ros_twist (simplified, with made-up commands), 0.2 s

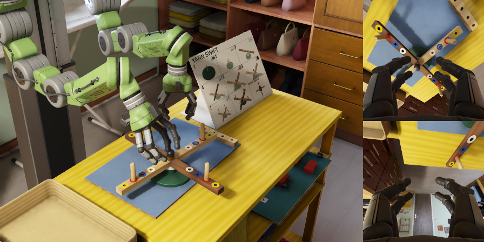R 762 -172 245, 56 11 -82, -20 98 0, 50, tips 18 -33 147, 18 33 147, -18 33 147, -18 -33 146. L 603 53 206, 0 0 -100, 72 70 0, 51, tips 19 33 147, 18 -34 146, -18 -33 147, -18 33 147. Base. Camera 1481 -918 987, -56 64 -53, 75 67 1

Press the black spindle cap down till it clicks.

finished: true
